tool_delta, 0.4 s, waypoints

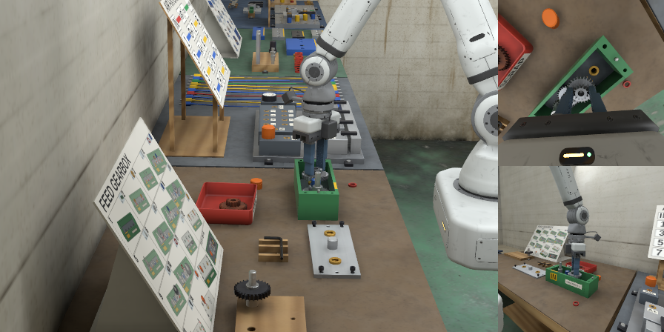R 154 601 1743, 0 100 0, 67 0 74, 30. Base. Camera 672, 0 33 95, 100 -1 0

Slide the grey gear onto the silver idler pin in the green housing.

R500500508500500500470 B500500500
